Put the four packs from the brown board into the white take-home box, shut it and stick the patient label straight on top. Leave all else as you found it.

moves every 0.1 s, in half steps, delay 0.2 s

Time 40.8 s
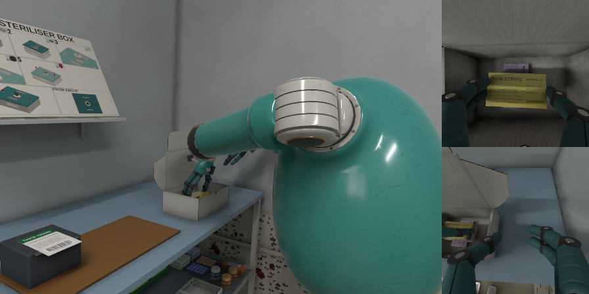C508 R513560560441576526541500591043t500469645i512530647m488530647e600566526 L482587518473595513553504585093t500559645i512452646m488446646e492525436

hold
hold
Lt500499500m500503500
L500500500t500499500i500500501m500501500
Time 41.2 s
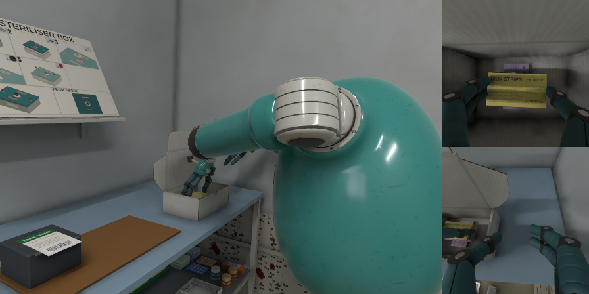C508 R513560560441576526541500591043t500469645i512530647m488530647e600566526 L482587518473595513553504585093t500559645i512452646m488446646e492525436

L498496500t500501500i500498500m500499500
L498488500t500503500i500497500m500497500
L500472500t500504500i500495500m500496500e496494499
L502454500t500507500i500488500m500492500
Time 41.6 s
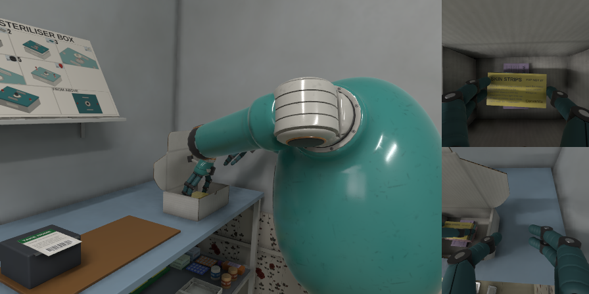C508 R513560560441576526541500591043t500469645i512530647m488530647e600566526 L482586518473595513553504585096t500560645i512451647m488444646e491525436

L507438491t500505500i500487500
L510430485t500502501
L510436485
L508452487
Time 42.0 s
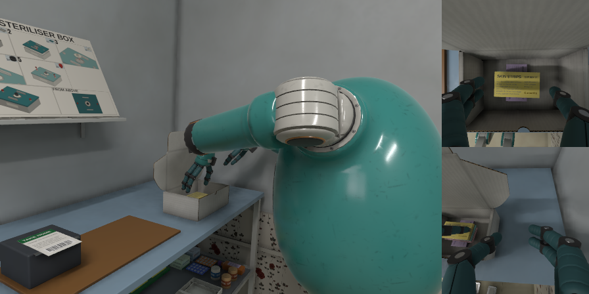C508 R513560560441576526541500591043t500469645i512530647m488530647e600565526 L483573517473595513553503584112t500566645i512438647m488437646e488520435

L505474493t500499500
L502492498
hold
hold
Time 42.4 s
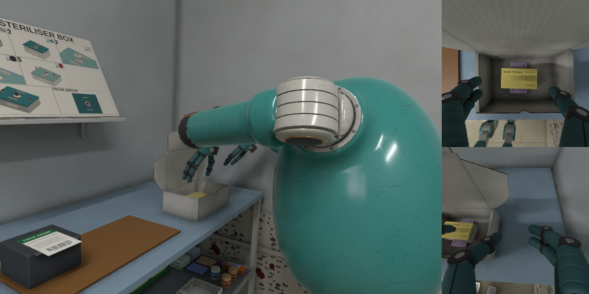C508 R513560560441576526541500591043t500469645i512530647m488530647e600566526 L484567515473595513553503585111t500565646i512437647m488437646e486517434

R487478496499492496500e498470531 L493474489502512500500t500496500i500504500m500505500
R475456493499482492500e485446552 L485446474504524501500t500488500i500512500m500513500
R465440492499476490500e473428560 L475422461508536503500i500512500m500513500
R461442491498474488500e462426553 L468414454508544501500t500491500i500512500m500513500
R457438491498472488500e452424547 L448414456508546503500t500495500i500512500m500513500
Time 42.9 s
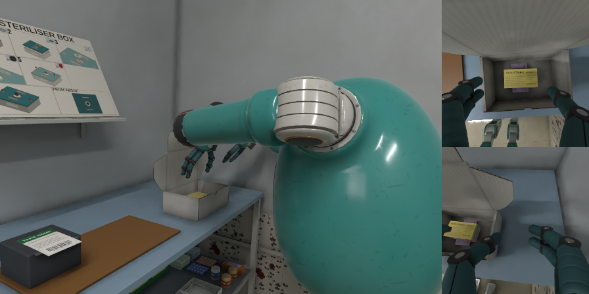C508 R509554559442579520533500595043t500469645i512530647m488530647e597556535 L482559512474595519563502578098t500558646i512443647m488444646e477515427

R451446492496470488500e449420539 L431430463508546503500t500496500i500512500m500513500
R443458499496468486500e443426527 L414454475508542501500t500494500i500512500m500513501
R440470504498466486500e433436513 L407474486508536501500t500492500i500512500m500512501
R438488504498466486500e430450501 L418492492506526501500t500491500i500511500m500505500
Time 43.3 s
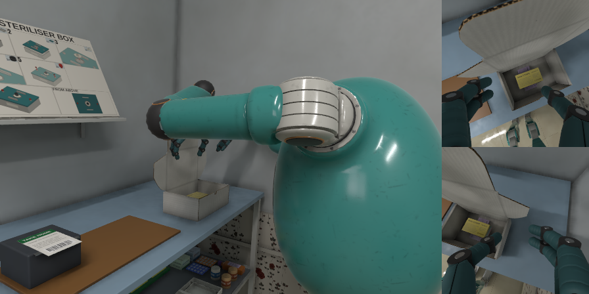C508 R498541557447585505508499600043t500469645i512530647m488530647e586539543 L467541503482592535587498549074t500550646i512459647m488461646e466509412

R438494506498468488500 L437492496504520501500t500491500i500505500m500505500
R442498507499470490500 L464496499502512502500t500491500i500505500m500504500
R450498506499474492500 L484496500t500489500m500503500
R468500504499484494500 Lt500497499i500504499m500503499
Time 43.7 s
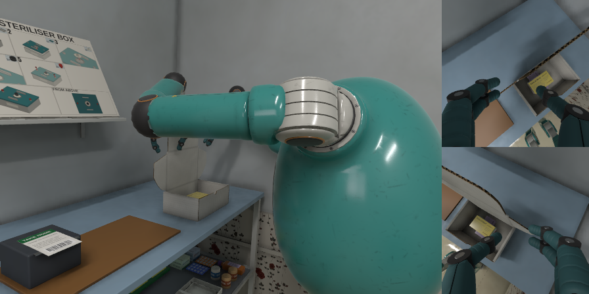C508 R486539557455589493486501599043t500469645i512530647m488530647e571527543 L454540502488591540594497535057t500541646i512467647m488467647e463509407

R488500502 Lt500498500i500501500m500501500
Lt500498500i500502500m500502500
R500500500 L502500500500502500500t500493499i500504499m500504499
Lt500499500i500501500m500501500
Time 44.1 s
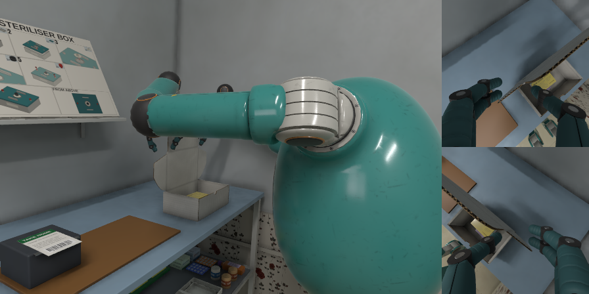C508 R481539558460591487476503597043t500469645i512530647m488530647e565523542 L453539502488591540594498534048t500535645i512470646m488470646e463508407

Lt500498500i500499500m500499500
R500504500 L498506500
R500522498 L498524500
R498544498 L500546502
